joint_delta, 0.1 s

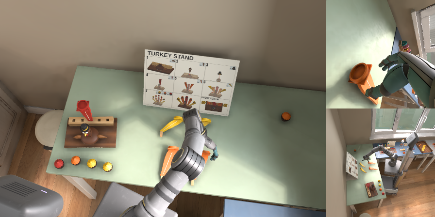R joints 22 62 32 82 116 -81 -63, 473 -95 71, -36 4 -93, 0 -100 -4, 60, tips 13 3 105, 18 76 105, 3 76 105. Torso joints 586. Base. Camera -3 -155 1474, 38 21 -90, 43 -90 -2

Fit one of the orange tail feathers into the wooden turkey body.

R495525490509490521529497t500502500i500497500m500497500 B500500500
